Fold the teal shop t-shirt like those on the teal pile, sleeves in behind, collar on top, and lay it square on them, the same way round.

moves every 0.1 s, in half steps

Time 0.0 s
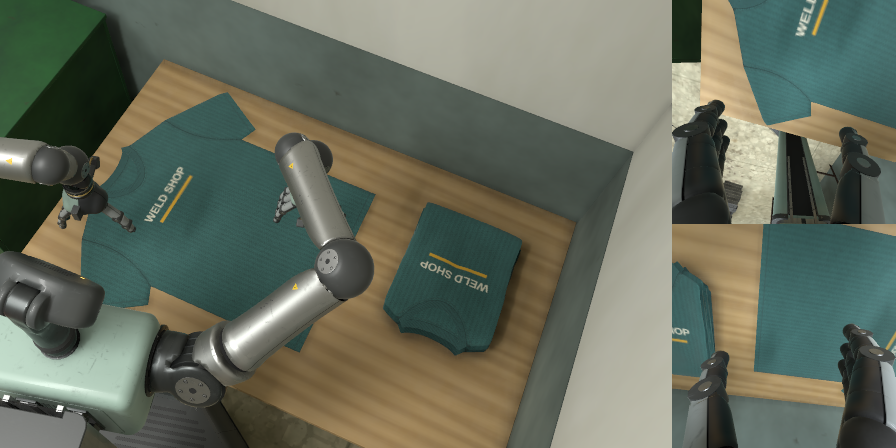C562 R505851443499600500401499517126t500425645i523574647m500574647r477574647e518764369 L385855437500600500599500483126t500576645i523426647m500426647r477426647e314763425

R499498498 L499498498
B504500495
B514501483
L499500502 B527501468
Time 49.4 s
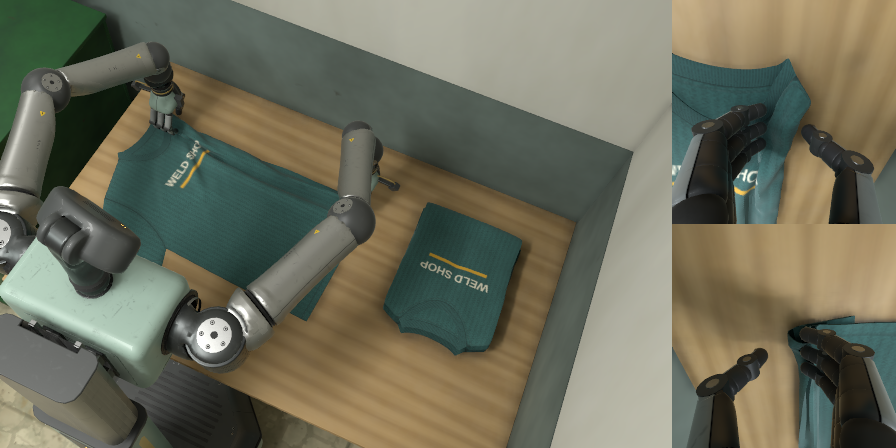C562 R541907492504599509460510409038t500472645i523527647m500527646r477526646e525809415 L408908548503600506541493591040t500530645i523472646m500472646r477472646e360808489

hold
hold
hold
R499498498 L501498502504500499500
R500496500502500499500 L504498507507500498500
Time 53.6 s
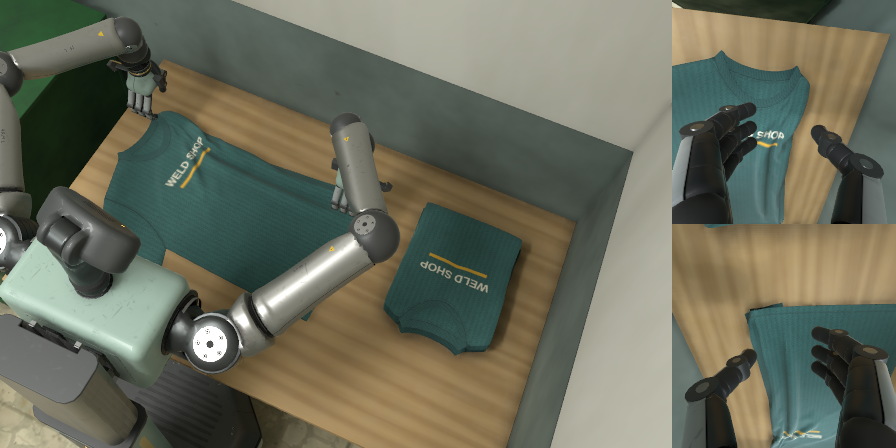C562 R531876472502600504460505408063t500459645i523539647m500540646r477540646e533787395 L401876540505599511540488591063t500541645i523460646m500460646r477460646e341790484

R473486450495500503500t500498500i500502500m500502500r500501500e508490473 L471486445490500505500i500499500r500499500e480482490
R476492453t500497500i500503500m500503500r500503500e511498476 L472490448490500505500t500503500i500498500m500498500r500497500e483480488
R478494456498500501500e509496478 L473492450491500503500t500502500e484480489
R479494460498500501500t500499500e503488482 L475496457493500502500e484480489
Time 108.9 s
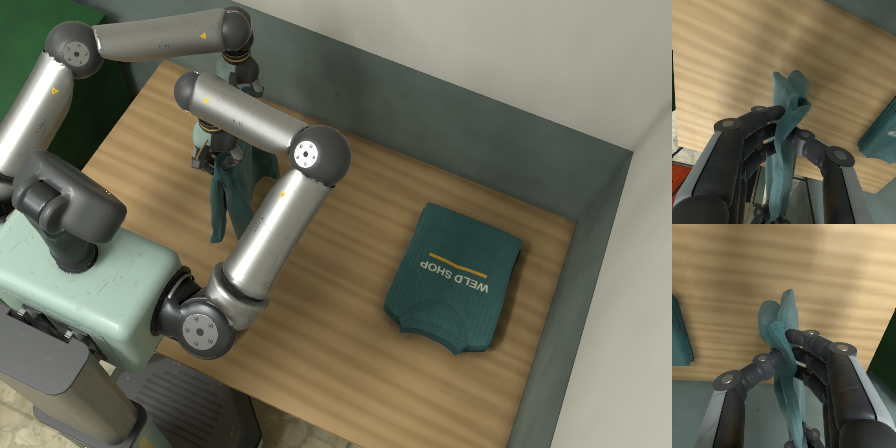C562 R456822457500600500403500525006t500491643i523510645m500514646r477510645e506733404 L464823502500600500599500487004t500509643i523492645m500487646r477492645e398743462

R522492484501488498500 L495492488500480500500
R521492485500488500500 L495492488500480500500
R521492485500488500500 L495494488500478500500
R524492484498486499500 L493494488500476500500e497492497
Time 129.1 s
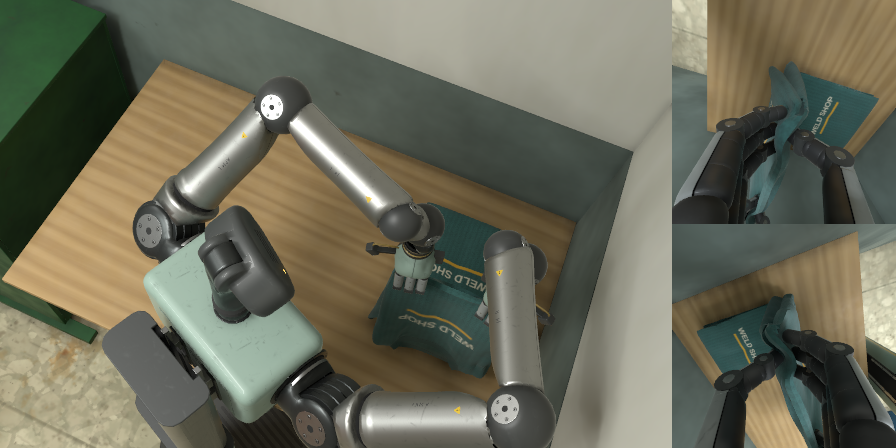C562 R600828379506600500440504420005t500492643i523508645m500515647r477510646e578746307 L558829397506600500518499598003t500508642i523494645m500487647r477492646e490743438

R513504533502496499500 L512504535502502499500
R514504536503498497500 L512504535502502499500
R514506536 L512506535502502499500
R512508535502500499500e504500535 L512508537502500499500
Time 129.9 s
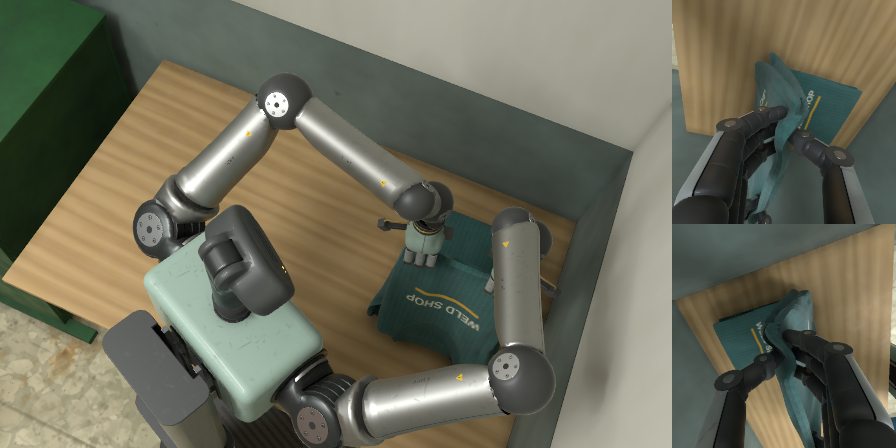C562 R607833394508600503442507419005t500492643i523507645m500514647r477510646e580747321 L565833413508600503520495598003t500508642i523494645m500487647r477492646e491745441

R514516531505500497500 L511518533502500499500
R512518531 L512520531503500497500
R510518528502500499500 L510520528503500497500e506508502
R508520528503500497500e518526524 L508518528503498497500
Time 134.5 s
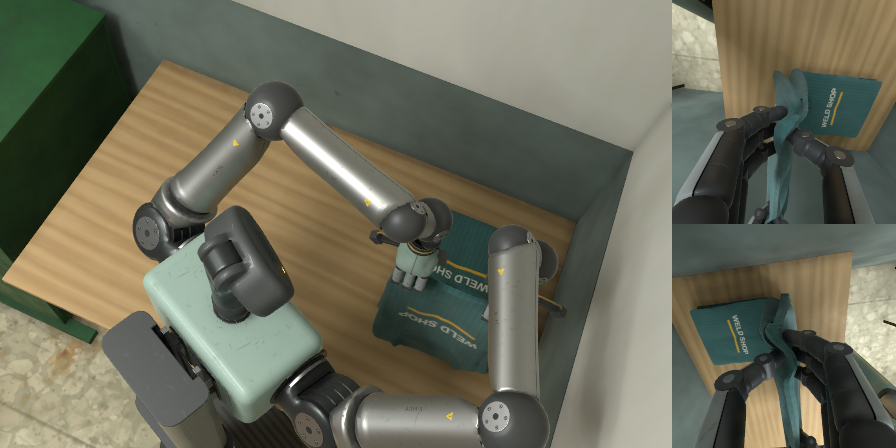C562 R598817373502600500456501410005t500492643i523507645m500514647r477509646e574743303 L556818392502600499536500593003t500508642i523494645m500487647r477493646e487737430

R493496489 L493496489
hold
hold
hold
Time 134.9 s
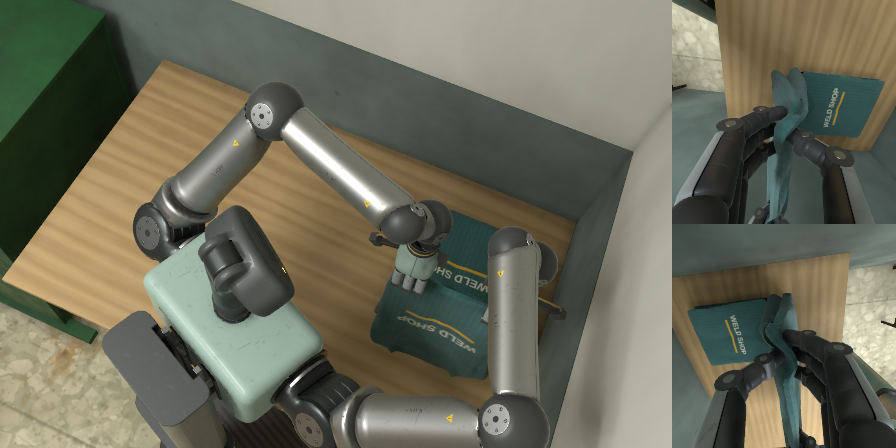C562 R598817373502600499457500410005t500492643i523507645m500514647r477509646e574743302 L556818391502600499536500593003t500508642i523494645m500487647r477493646e487737430

hold
R496496501
hold
R496496501
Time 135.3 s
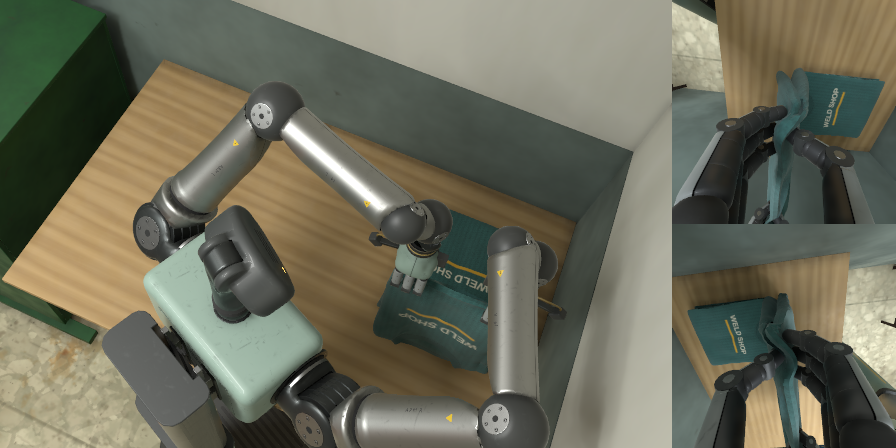C562 R598817373502600499457500410005t500492643i523507645m500514647r477509646e574743302 L556818391502600499536500593003t500508642i523494645m500487647r477493646e487737430

hold
hold
hold
hold
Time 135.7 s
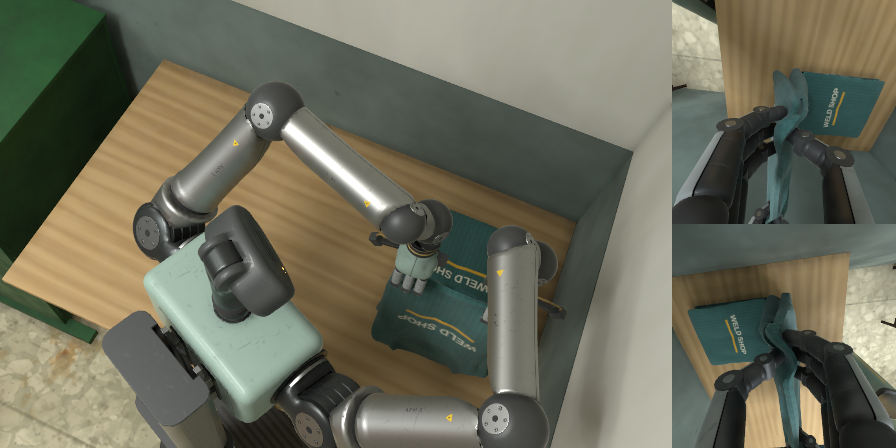C562 R598817373502600499457500410005t500492643i523507645m500514647r477509646e574743302 L556818391502600499536500593003t500508642i523494645m500487647r477493646e487737430

hold
hold
hold
hold
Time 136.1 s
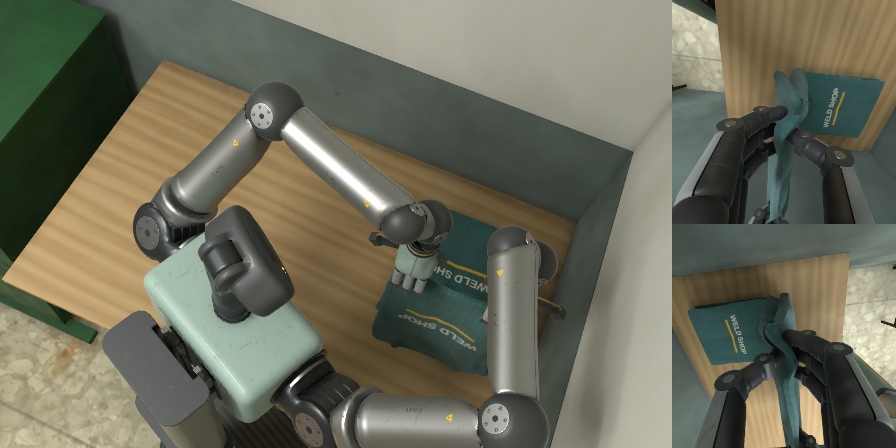C562 R598817373502600499457500410005t500492643i523507645m500514647r477509646e574743302 L556818391502600499536500593003t500508642i523494645m500487647r477493646e487737430

hold
hold
hold
hold
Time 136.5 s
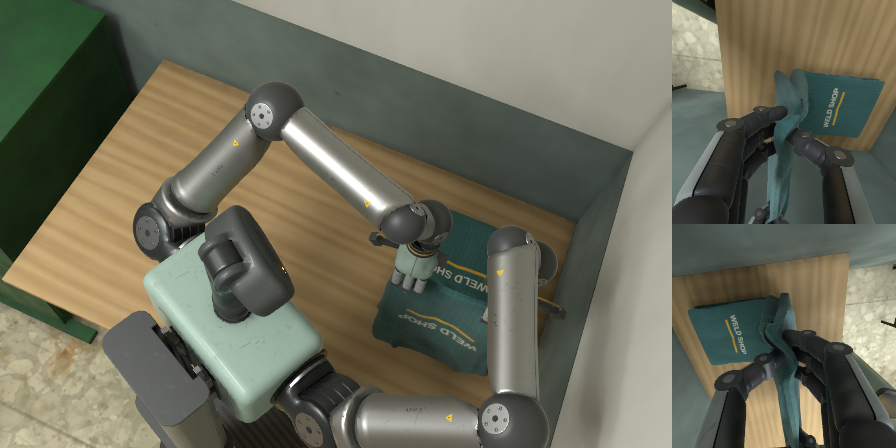C562 R598817373502600499457500410005t500492643i523507645m500514647r477509646e574743302 L556818391502600499536500593003t500508642i523494645m500487647r477493646e487737430

hold
hold
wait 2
R496498501500494500500 L498498501500506500500
R495498503500490500500 L499500502502510501500
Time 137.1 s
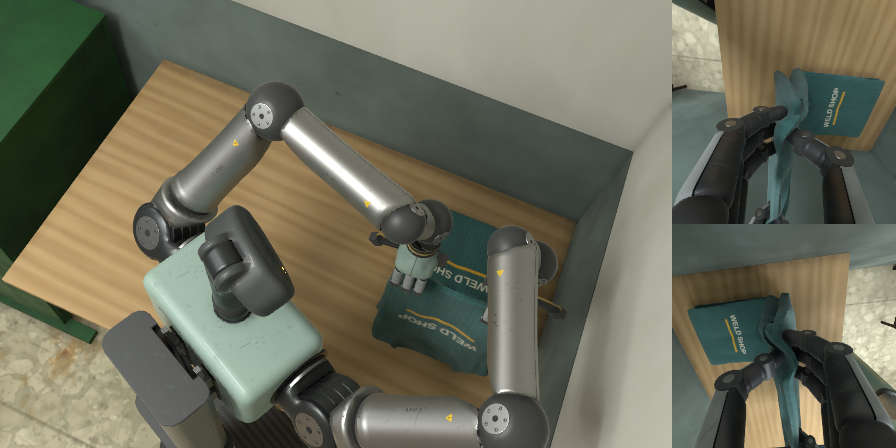C562 R598817373502600499458500409005t500492643i523507645m500514647r477509646e574743302 L556818391501600499538500593003t500508642i523494645m500487647r477493646e487737430

R496500505499486502500 L499500502502514501500
R496500505499482502500t500511495 L499500502500518500500
R496500507502480501500 L501500504500520500500t500490496i500503499
R495500509502478501500r500495498 L500500506500522500500
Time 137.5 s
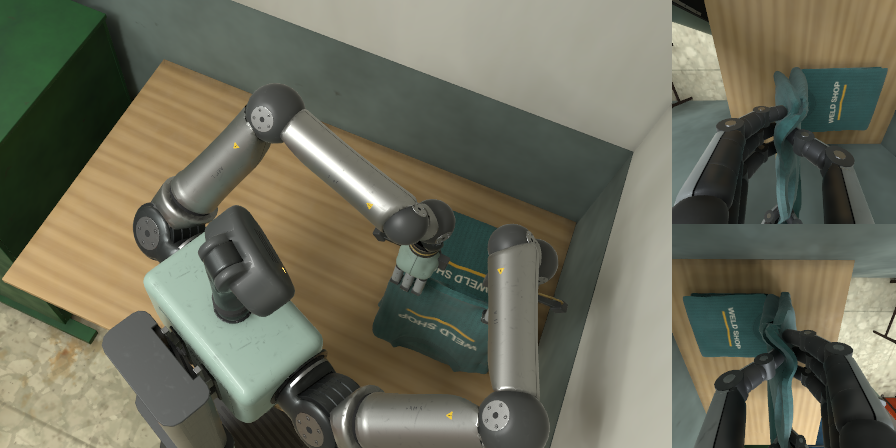C562 R598818374501600500470500405004t500492643i523507645m500515647r477508646e574743303 L557818392501600500549500587003t500508642i523494645m500487647r477493645e487737428

R494500507499478502500 L501502504500522500500m500511496
R494500505499482502500t500511495m500488496 L501500502500518500500t500489495r500505498
R496500505500486500500i500495498 L501500502500514500500i500504499
R497500503502488501500e496496505 L499500504502512501500
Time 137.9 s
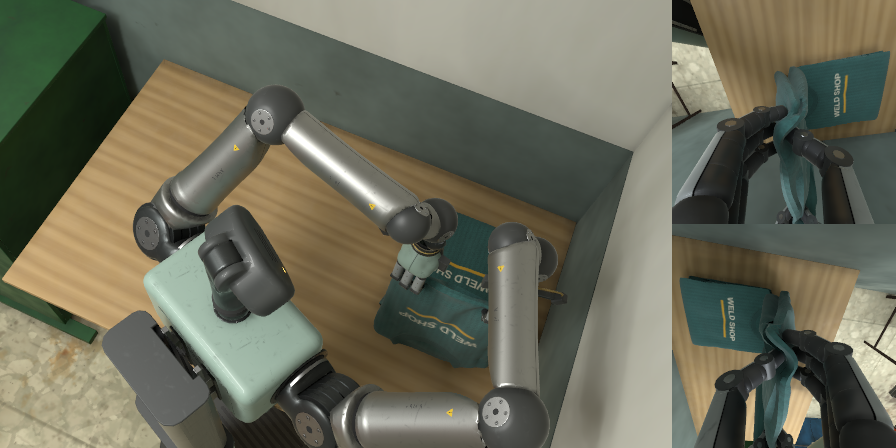C562 R597818375500600500484500401004t500492643i523507645m500515647r477508645e574743304 L558819393500600500561500579003t500507643i523495645m500487647r477494645e487737427

R495498503502492501500 Lm500512496
Rt500512494 L496498499500502500500
hold
hold
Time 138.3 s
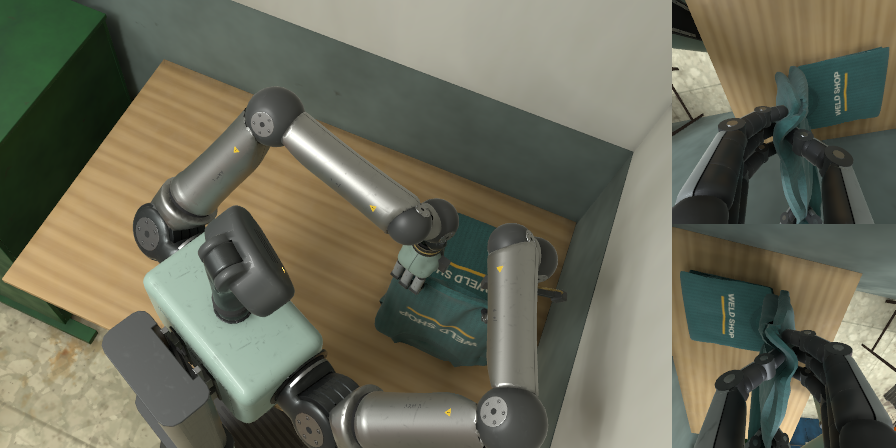C562 R597818376500600501487501401004t500492643i523507645m500515647r477508645e574742304 L558819393500600500563500577003t500507643i523495645m500487648r477494645e487736426

Lr500505498
hold
hold
R496498499
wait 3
R501504504 L501504504
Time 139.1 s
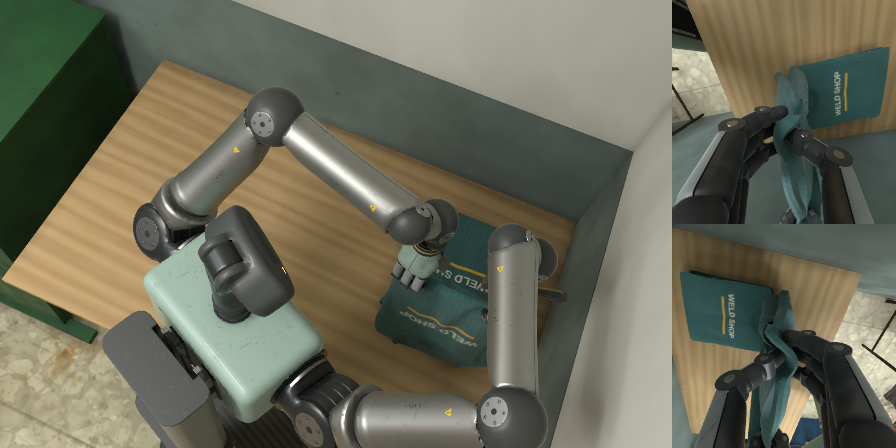C562 R597818376500600501487501401004t500492643i523507645m500515647r477508645e574742304 L558819393500600500563500577003t500507643i523495645m500487648r477494645e487736426

R504510507 L503510509
R507514512501500498500 L507514512
R508516515 L509516513502500499500
R508516515 L508518515
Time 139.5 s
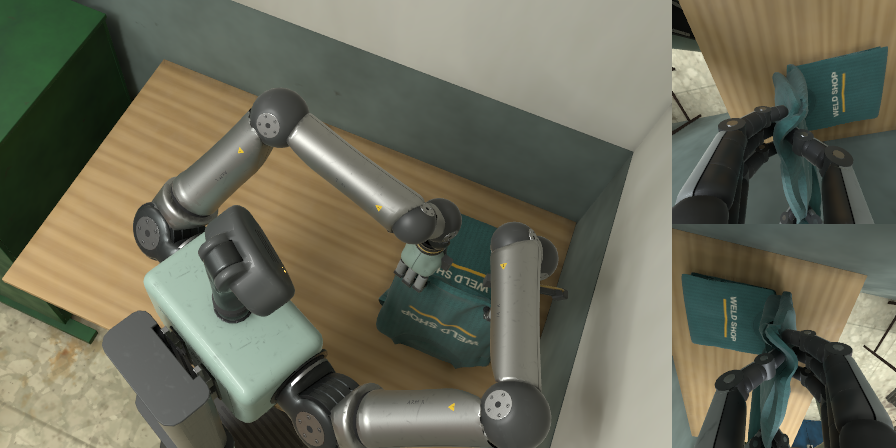C562 R600822379500600501487501401004t500492643i523507645m500515647r477508645e575744306 L560823396500600501563499577003t500507643i523495645m500487648r477494645e489738427

R507516517502500499500 L507518517
R508518521 L508518521501500498500
R508520523502502499500 L507520525503498497500
R510520528503504497500 L508520530
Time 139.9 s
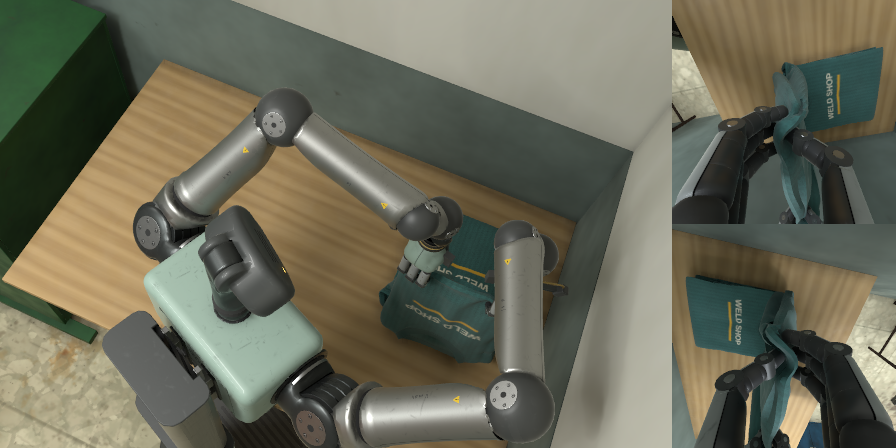C562 R602827383501600502486502401004t500492643i523507645m500515647r477508645e578745310 L563827401501600502563497578003t500507643i523495645m500487648r477494645e491740429

R511518533503504497500 L509520532501496496500
R513518533503506497500 L512520535501494496500
R512522535503506497500 L512522537503492497500
R514524536503506497500 L512524537503492497500
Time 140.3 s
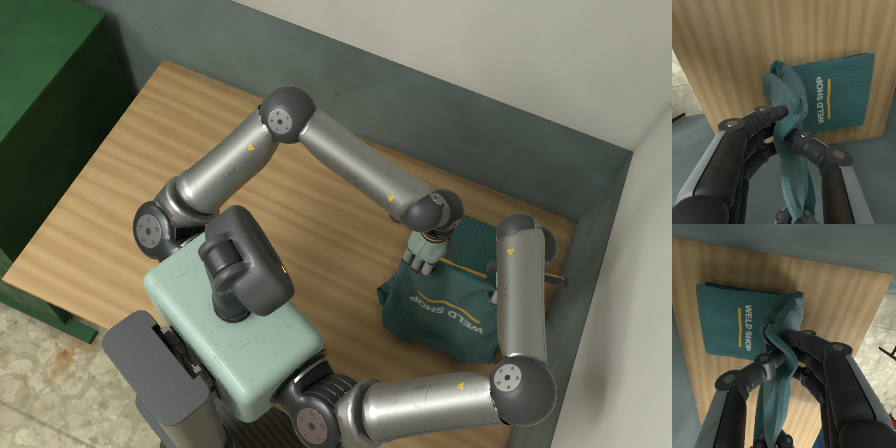C562 R606832391503600504482505402004t500492643i523507645m500515647r477508645e580748316 L566833408503600504559495581003t500507643i523495645m500487648r477494645e492743432

R515524534503506497500 L512524535501494496500
R514526536503508497500 L512526537501494496500e509512511
R512528537503508497500 L511528539504492495500
R512528537505508497500 L510528536504492495500
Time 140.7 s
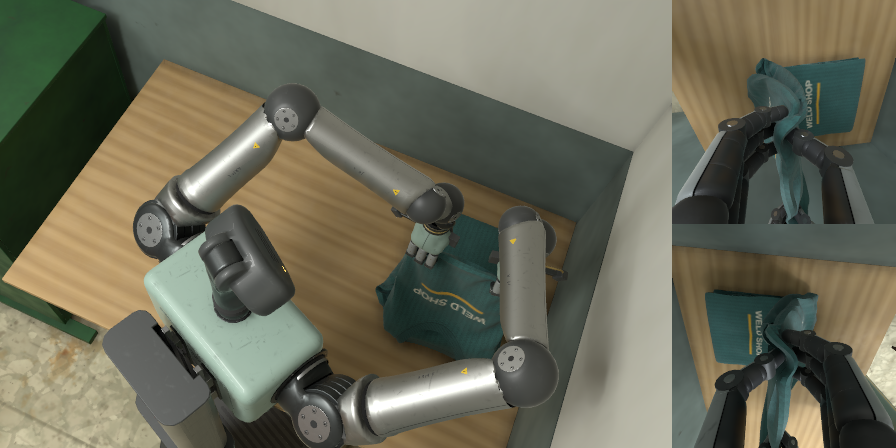C562 R609838399505600506476507403004t500492643i523507645m500515647r477508645e583751323 L570839417506600506554492584003t500507643i523495645m500487648r477494645e494745435

R514530536506508495500e522532530 L510530536503492497500
R514532536506508495500e522534530 L509532538505492497500
R514532536505508497500 L510532536506492495500
R512530535505506497500 L510532536504492495500
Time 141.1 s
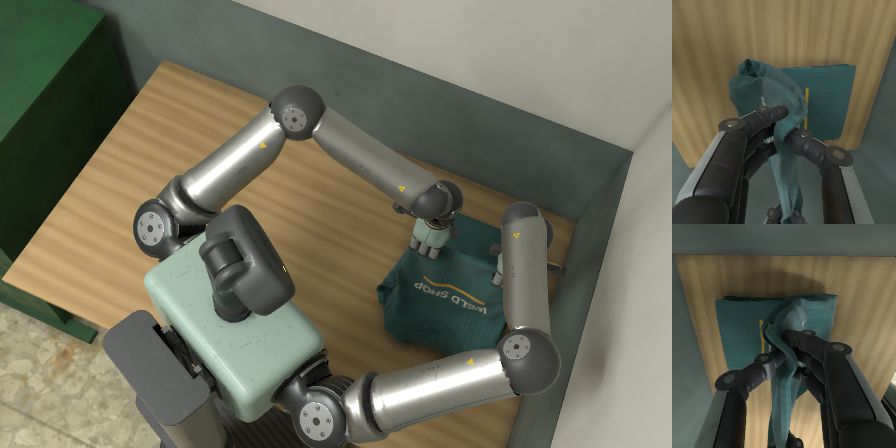C562 R613846407507599509470511405004t500492643i523507645m500515647r477508645e587757330 L572846425507599509549488586003t500507643i523495645m500487648r477494645e496749438

R511530534505506497500e514532531 L510530536501492496500
R511530534505506497500e518540530 L508530536503494497500
R512530531505506497500 L509530534504494495500
R512528529503506497500 L510530530503494497500
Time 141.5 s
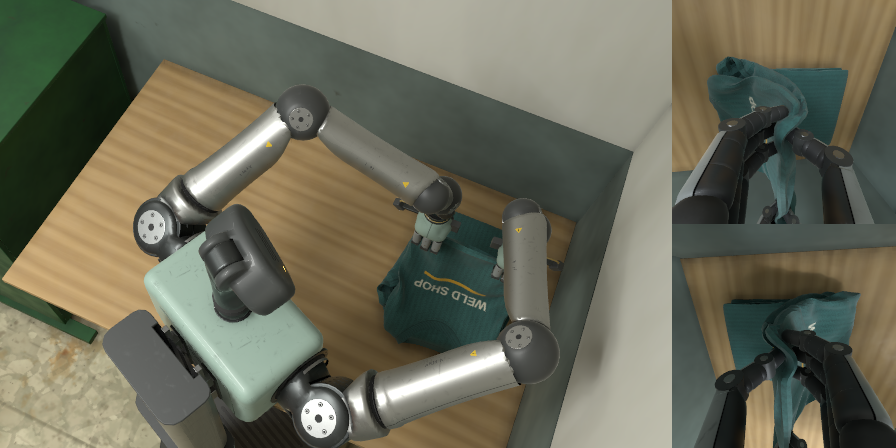C562 R617853415509599511466514407004t500492643i523507645m500515647r477508645e590763335 L575854433509599511544486589003t500507643i523496645m500487647r477494645e498754442

R512528531503506497500 L509528532503494497500
R510528530505506497500 L508528530501494496500
R508524528 L508526530501494496500
R509522526502504499500 L506524527503496497500
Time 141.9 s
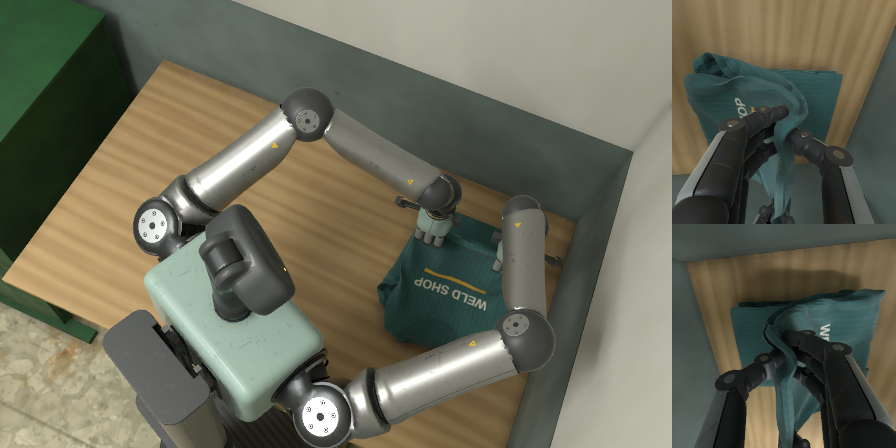C562 R619859421510599513463516409004t500492643i523507645m500515647r477508645e590768341 L578860440510599513540484590003t500508643i523496645m500487647r477494645e500759444

R510524524502504499500 L507522525503496497500
R508522521503504497500 L506522523501496498500
R507520519503504497500 L506520521501496498500
R505516518502504499500 L505518518501496496500
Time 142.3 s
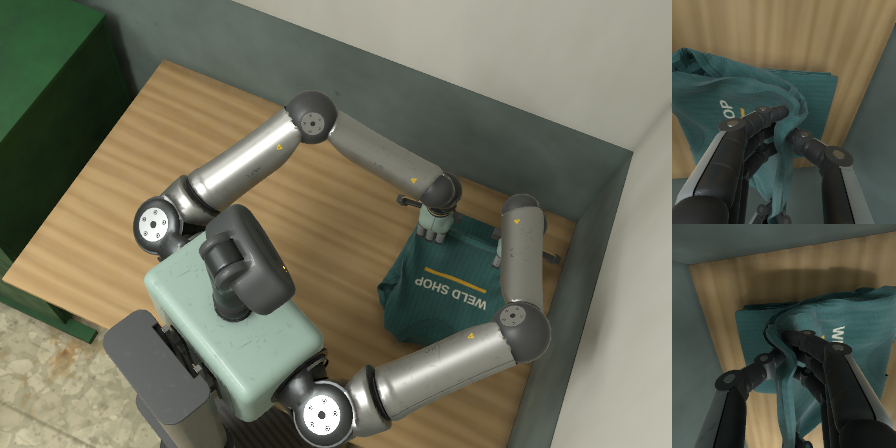C562 R622864426512598514460518410004t500492643i523507645m500515647r477508645e590771346 L580865444511598514537482591003t500508643i523496645m500487647r477494645e502763445

R504516516502502499500 L503516518
R504512516502502499500 L502512515501498498500e507524511
R503510511 L500510513502498499500e509526511
R500506506e503516511 L500506508e507518504
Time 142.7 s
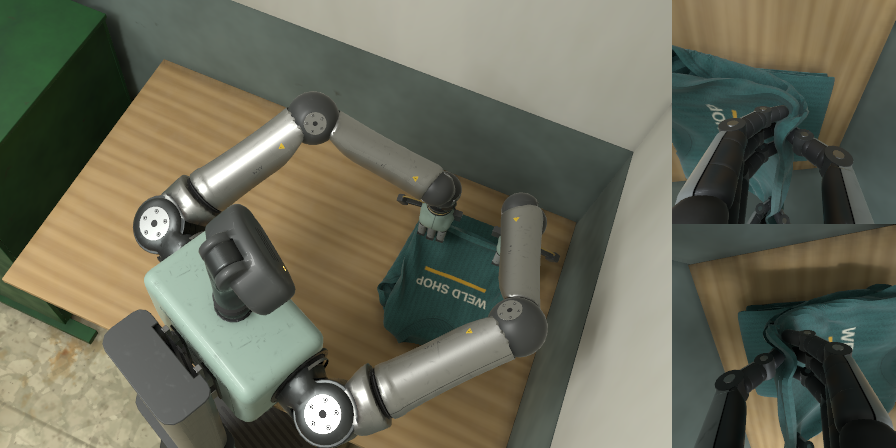C562 R623867429512598515459519411004t500492643i523507645m500514647r477508645e590774349 L581868448512598516536481591003t500508643i523496645m500487647r477494645e503766448

Le504508501
L496498499
hold
hold
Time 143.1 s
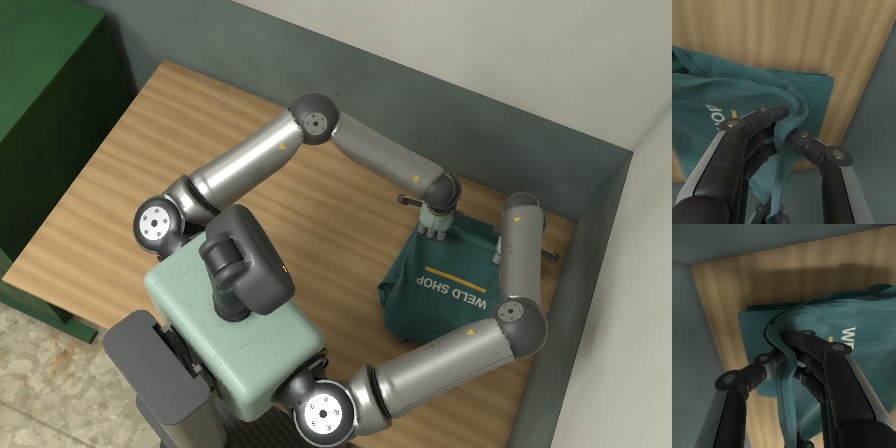C562 R623868429512598515459519411004t500492643i523507645m500514647r477508645e591775350 L581868447512598516536481591003t500508643i523496645m500487647r477494645e503767448

hold
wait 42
R499502504502502499500 L498502506501498498500
R502508509 L501508511
R504512514502502501500 L504512516501498498500
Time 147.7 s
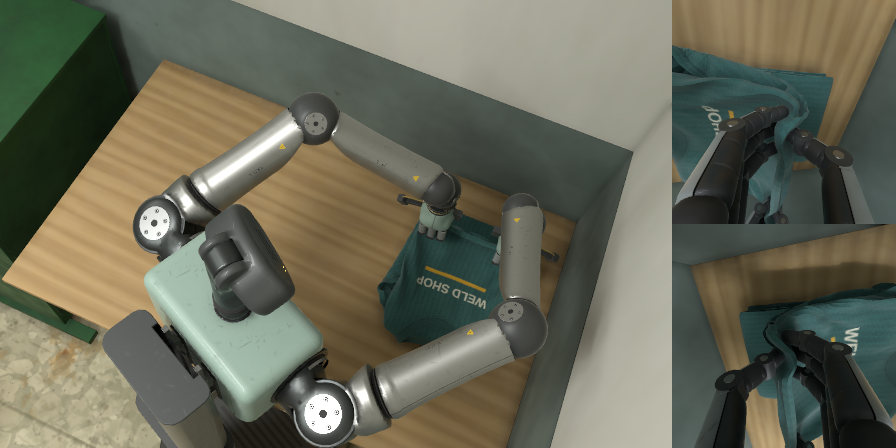C562 R623869430513598516458520411004t500492643i523507645m500514647r477508645e591776350 L582869449513598516535480592003t500508643i523496645m500487647r477494645e503768448

R507514519502502501500 L505516518
R508516521502502499500 L506518523501496498500e510532509
R508518523503504497500 L505520525502496499500e512538510
R507520525 L506522527502496499500
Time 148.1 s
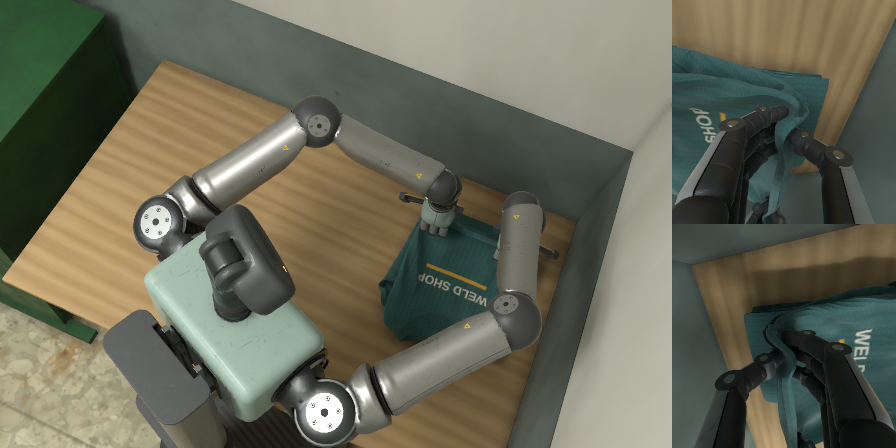C562 R626873435513598517457522413004t500492643i523507645m500514647r477508646e590780355 L584874453513598517533479592003t500508643i523496645m500487647r477494645e505773450

R509522526502502499500 L509522526503498497500
R511524526504502499500 L508524528503498497500e510540509
R510526528504504499500 L510526530503496497500
R510526528505504497500 L510526530
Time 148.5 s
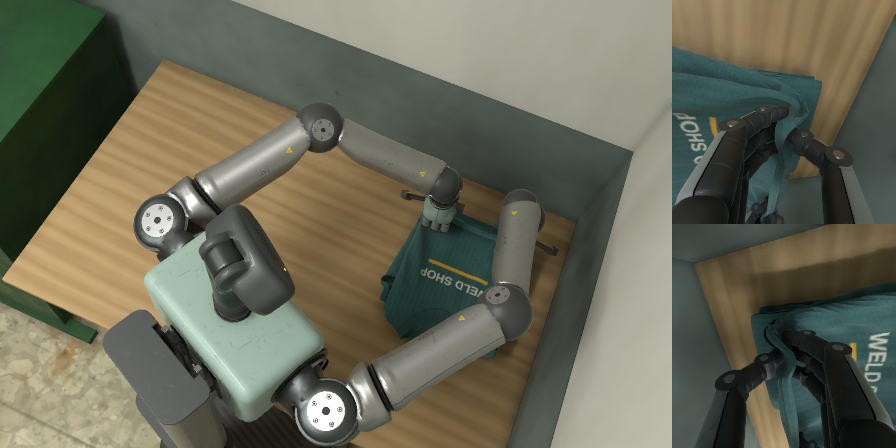C562 R628878441514597519455524414004t500492643i523507645m500514647r477508646e589785361 L586879460514597519530477593003t500508643i523496645m500487647r477494646e506780452

R510526528 L510526528502498499500e511538499
R510522528 L509524526503498497500e512544502
R508522528502502499500e485546537 L506524527503498497500e510540501
R507522525505502497500 L506522527e511542499
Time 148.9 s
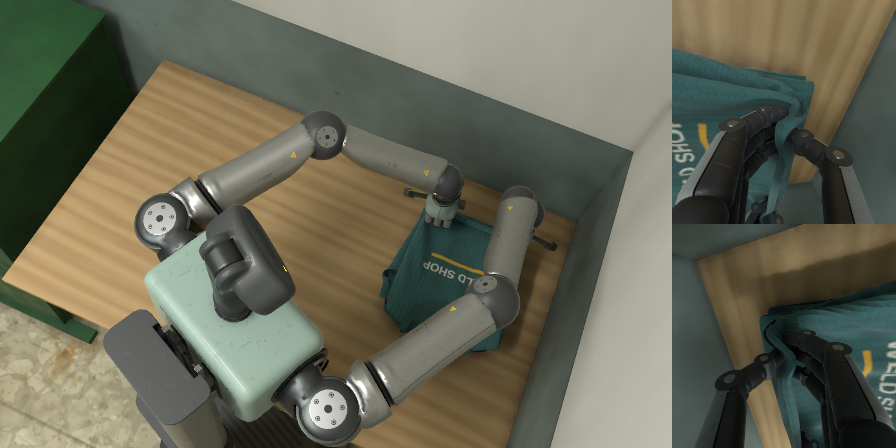C562 R631884448515597521454526415004t500492643i523507645m500514647r477508646e586793368 L589885466515597521529475593003t500508643i523496645m500487647r477494646e508787452

R508522521 L508522523502498499500e509542497
R507518519502500499500 L504520520
R504516516502500499500t500512494 L503516518502500499500
R504510514 L504512516
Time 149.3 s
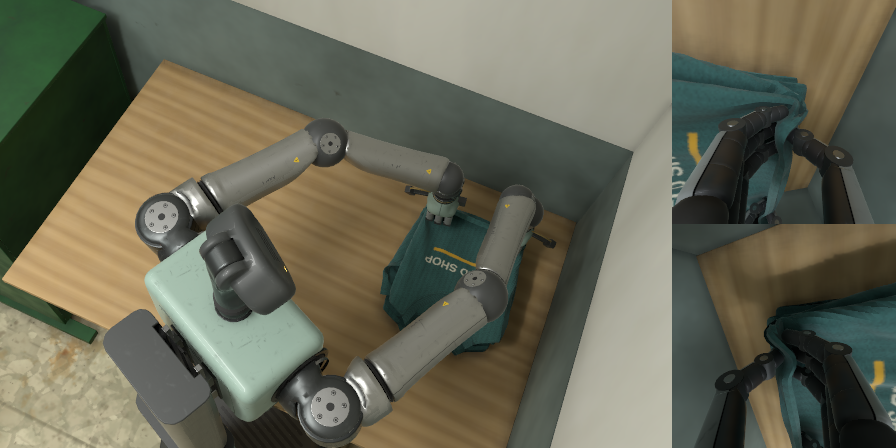C562 R633889452515596523454527416004t500492643i523507645m500514647r477508646e583799373 L591890471515596522528474592003t500508643i523496645m500487647r477494646e509793452

R501508511502500499500 L503510511502500499500
R500504506
L496500501
R497498497 L496498501
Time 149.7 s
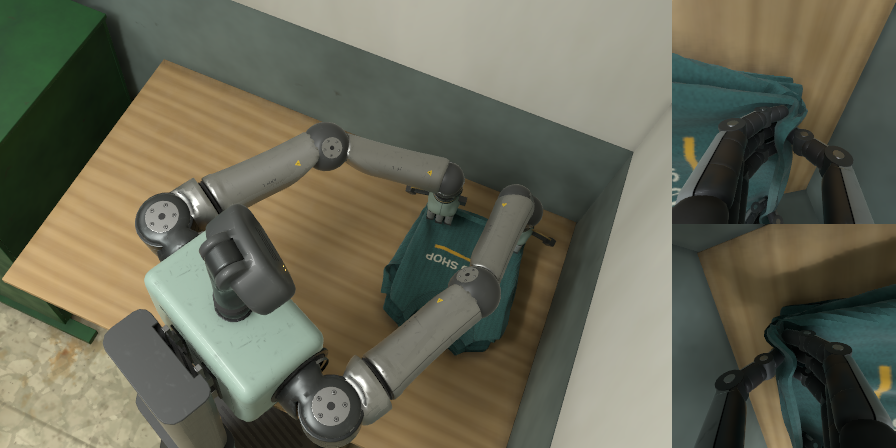C562 R634891454516596524454528416004t500492643i523506645m500514647r477508646e581801376 L592891472515596523528473592003t500508643i523496645m500487647r477493646e510795451

hold
hold
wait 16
Rt500510495i500497499m500490496r500496498 L496498501502500499500t500490495i500502499m500510496r500504498
R498496499502500499500t500504498i500501500m500493497r500499499 L497496503t500496498i500499500m500507497r500501499
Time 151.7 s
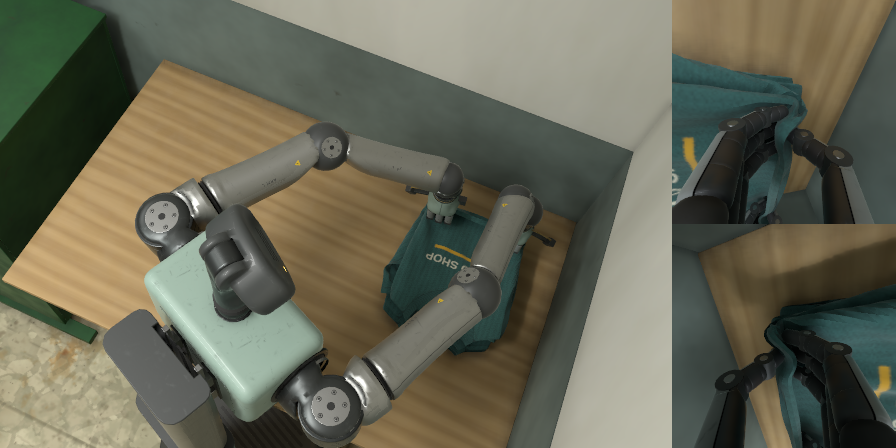C562 R634891454516596524454528416004t500492643i523506645m500514647r477508646e581801375 L592891473516596524528472592003t500508643i523495645m500487647r477493646e510795452

R498494501505498497500t500494501i500507501m500500499r500505501 L499496504505500497500t500506501i500492501m500500499r500494501
R498494501506498495500i500505502m500498500r500503501 L499496504505502497500t500505502i500494502m500501499r500496501
R498496499505498497500t500491502i500508502m500502500r500506501 L498494501505502497500t500509502i500490502m500498500r500493501
R498496499505498497500t500494501i500504501m500500499r500504500 L497494503505500497500t500506501i500494501m500499499r500497500
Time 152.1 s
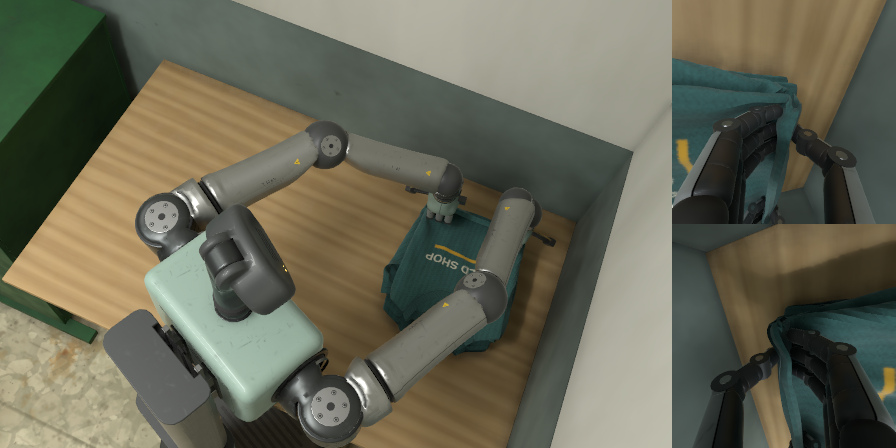C562 R634890455518595527456532416011t500486645i523513647m500514647r477513647e584800372 L592891474517595527528469591009t500513645i523488647m500487647r477488647e510794452

R498494501505498497500t500492501i500505500m500504500r500505500 L498496501504502499500t500508501i500494500m500496500r500495500
R498494501505498497500t500498500i500501500m500501500r500501500 L498494501504502499500t500501500i500499500m500499500r500499500
R498496501505498497500t500497500i500504500m500504500r500503500 L499494502507502498500t500503500i500497500m500496500r500496500
R498496501503498497500t500500499i500502500m500502500r500501500 L499494504t500500499i500499500m500498500r500498500
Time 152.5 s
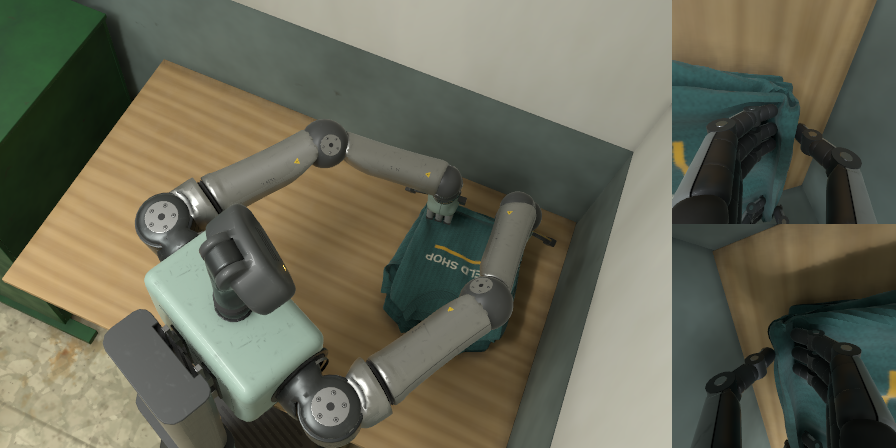C562 R635889456519593531458536417019t500481645i523517647m500517647r477517647e586799369 L592890474519593531529465589017t500519645i523484647m500484647r477484647e510793452

R498494501503498497500t500496500i500505500m500505500r500505500 L497496503505500497500t500504500i500495500m500495500r500495500
R498494501505498497500t500493500i500507500m500507500r500507500 L497496503505500497500t500507500i500493500m500493500r500493500
R498494501505498497500t500490500i500510500m500510500r500510500 L497496503505502497500t500510500i500490500m500490500r500490500
R498494501505498497500t500490500i500510500m500509500r500510500 L499494504505502497500t500511500i500490500m500490500r500490500
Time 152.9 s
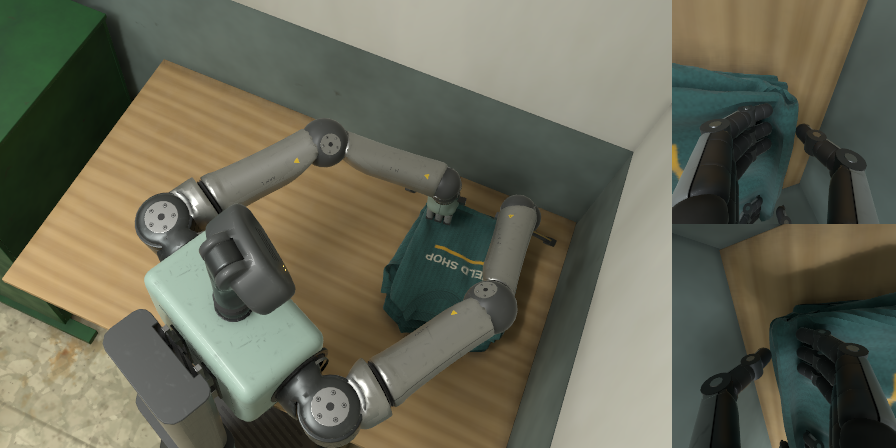C562 R635889457520592534460540418032t500475645i523524647m500524647r477524647e587798367 L593889475520592534529461588030t500525645i523477647m500477647r477477647e509793452

R499496502505498497500 L499494504504502499500
R499496502 L498496501504502499500m500496500r500496500
R496498499502500499500
Rm500501500
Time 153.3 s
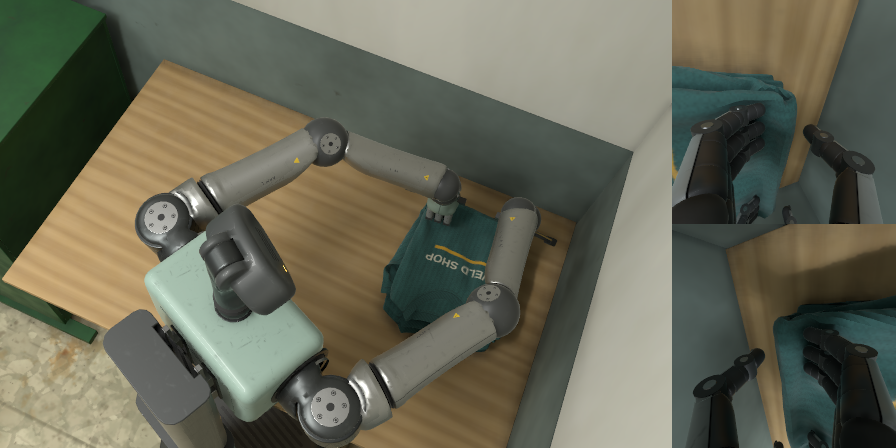C562 R635888457521591536461542418044t500468645i523530647m500530647r477530647e588798365 L593889476521591536530459586044t500532645i523470647m500470647r477470647e509792452

hold
R498496499
hold
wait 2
R496484499498500499500t500499500m500501500r500501500 L496484499i500499500m500499500r500499500
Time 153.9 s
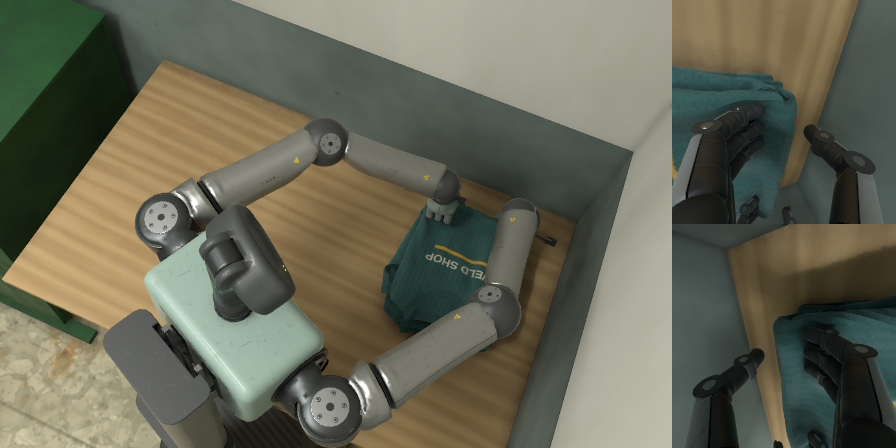C562 R635888457521590537461543419045t500468645i523531647m500530647r477531647e588798365 L593889476521591536530459586045t500532645i523470647m500470647r477470647e509792452

R497468497i500501500 L497468497t500501500i500498500
R495456496498500501500t500498500i500502500m500502500r500502500 L497456497498500501500t500502500i500498500m500498500r500498500
R493456494495500503500t500499500r500501500 L495454494495500503500t500501500
R493454494495500503500t500497500i500503500m500503500r500503500 L494456492495500503500t500503500i500497500m500497500r500497500
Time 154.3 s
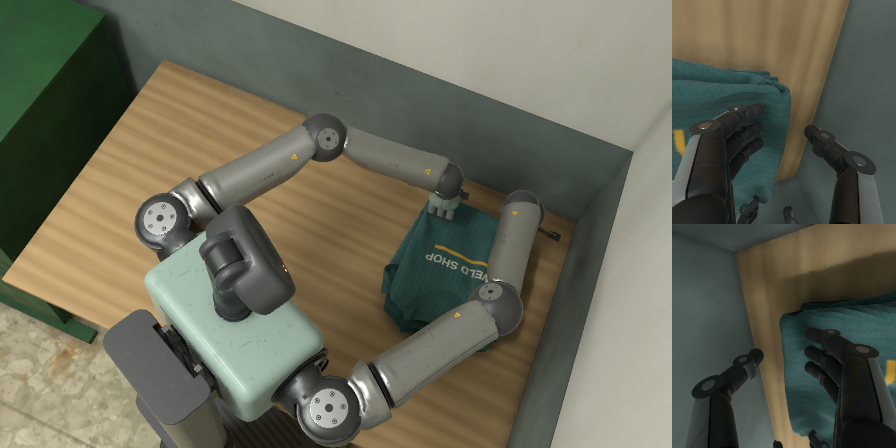C562 R635880456521591535460540418047t500467645i523532647m500532647r477532647e588793365 L593881475520591535530460587047t500533645i523468647m500468647r477468647e508787452

R494454492495500503500t500499500i500501500m500501500r500501500 L494454492495500503500t500501500i500499500m500499500r500499500
R491452487493500502500t500496500i500504500m500504500r500504500 L491454487493500502500t500504500i500496500m500496500r500496500
R490450484493500502500t500498500i500501500m500501500r500501500 L491450483493500502500t500501500i500499500m500499500r500499500
R487448479493500504500t500495500i500504500m500504500r500504500 L485450479493500504500t500505500i500496500m500496500r500496500
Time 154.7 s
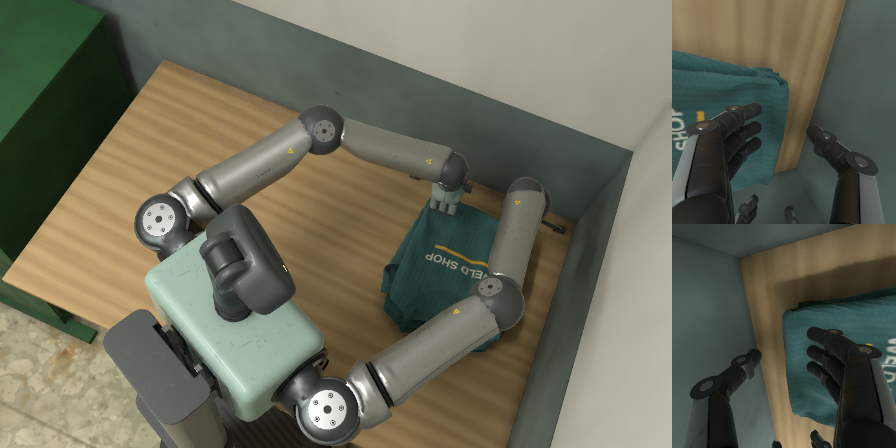C562 R634870454519593531460536416053t500464645i523535647m500534647r477535647e587787365 L592871472519593531531465588052t500536645i523466647m500466647r477466647e507781452

R487448475493500504500t500499500i500501500m500501500r500501500 L484448476493502504500t500501500i500499500m500499500r500499500
R486450471491500503500t500496500i500504500m500504500r500504500 L481450473493502504500t500505500i500496500m500496500r500496500
R481450465490498505500t500499500i500501500m500501500r500501500 L478448468492502506500t500501500i500499500m500499500r500499500
R479450460490498505500t500495500i500504500m500505500r500505500 L475450465492502506500t500504500i500495500m500496500r500496500
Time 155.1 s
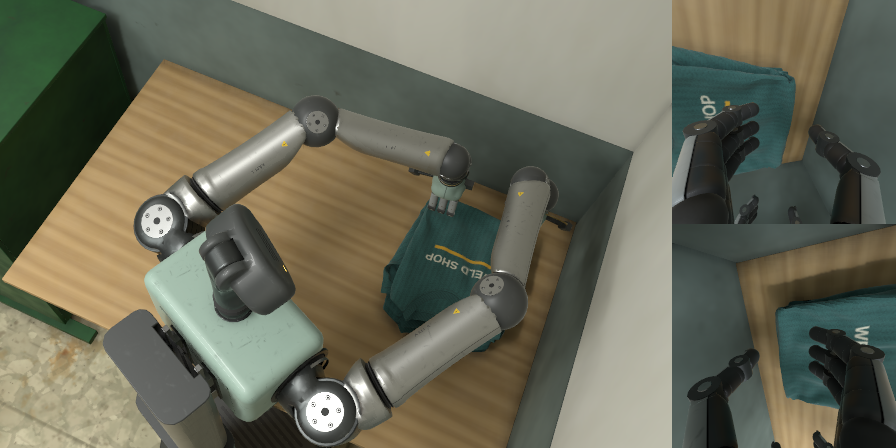C562 R631860448516596525459529413058t500461645i523537647m500537647r477537647e586779363 L589860466516595525533471590058t500539645i523463647m500463647r477463647e504774452

R480452456491500503500t500498500i500501500m500501500r500501500 L470452460490502505500t500501500i500498500m500499500r500499500
R476454453490500505500t500495500i500504500m500504500r500504500 L470456455490502505500t500505500i500495500m500495500r500495500e487466494
R475458453490498505500t500498500i500502500m500501500r500501500 L468458455490502505500t500502500i500499500m500499500r500499500e489462488
R476464449490498505500t500496500i500505500m500505500r500505500 L466462454490502505500t500505500i500496500m500496500r500496500e487460488
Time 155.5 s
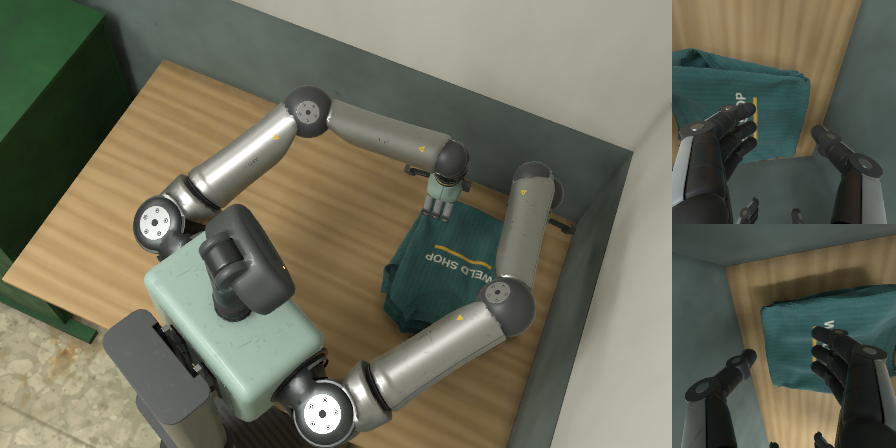C562 R628851439513597519459523412064t500458645i523540647m500540647r477540647e586771356 L584852458513597519535478591063t500541645i523460647m500460647r477460647e500766452

R474466448490498505500t500499500i500502500m500502500r500502500 L466466454490502505500t500502500i500499500m500499500r500499500e486466490
R474470448490500505500t500496500i500504500m500505500r500505500 L465472456492502506500t500505500i500496500m500495500r500495500e489476495
R475474451490500505500t500498500i500501500m500501500r500501500 L465476456492502506500t500501500i500499500m500498500r500498500e490484497
R476478453490498505500t500495500i500504500m500504500r500504500e493474483 L468478459490502505500t500504500i500496500m500495500r500495500e489480495
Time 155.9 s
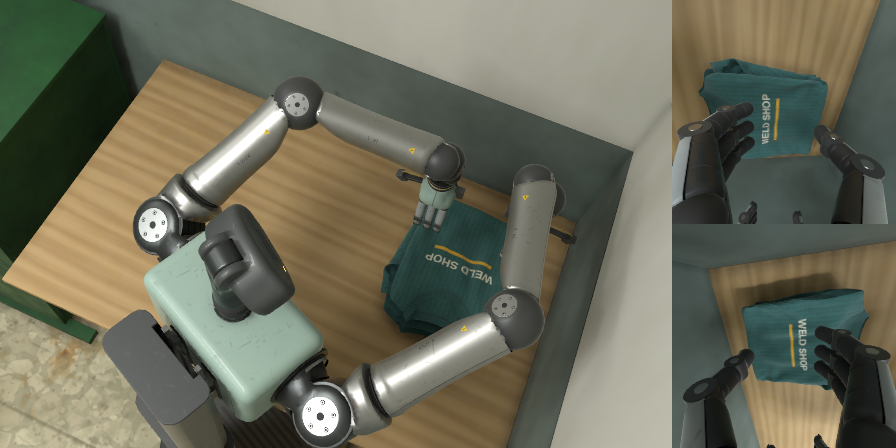C562 R623844428510599512459515410070t500456645i523543647m500543647r477543647e587765349 L577845448510599512537485591070t500545645i523457647m500457647r477457647e496759451

R478480456491498503500t500498500i500502500m500501500r500501500e488468486 L470480462490502505500t500502500i500498500m500498500r500498500e488478492
R479484458491500503500t500495500i500505500m500505500r500504500e492476485 L471484464493502504500t500505500i500495500m500495500r500495500e492482493
R479488465493500504500t500493500i500507500m500507500r500507500 L474488467494502505500t500507500i500493500m500493500r500493500e494492498
R487492479t500490500i500510500m500510500r500510500 L485494481t500510500i500490500m500490500r500490500
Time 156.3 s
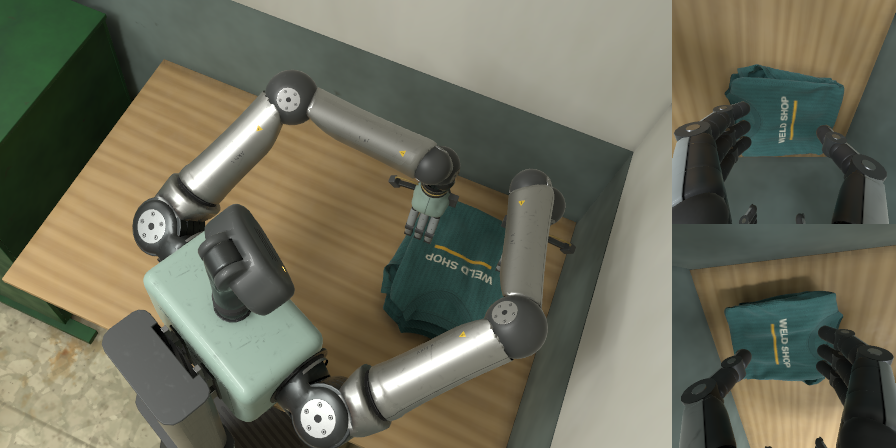C562 R618840417506600506460508409080t500451645i523548647m500548647r477548647e585760344 L570841438506600506540492592079t500549645i523452647m500452647r477452647e493755450

Rt500489500i500510500m500510500r500510500 Lt500511500i500490500m500490500r500490500
hold
L496498501
hold
